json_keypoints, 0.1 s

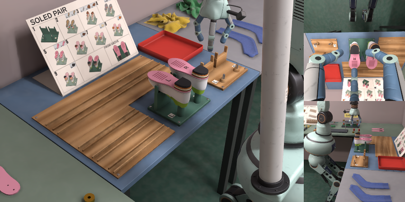R 267 -82 263, 0 0 -100, 51 86 0, 63, tips 0 -39 147, 34 20 147, -34 20 147. Base. Camera -301 861 849, 52 -60 -61, -75 -66 1
{"arm": {"points": [267.0, -81.8, 383.3, 246.1, -118.0, 263.5, 288.0, -46.6, 263.2], "thumb": [0.0, -39.4, 147.1], "index": [34.2, 19.7, 146.5], "middle": [-34.0, 19.9, 146.8]}, "base": [0.0, 0.0, 0.000]}

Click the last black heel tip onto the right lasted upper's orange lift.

{"done": true}
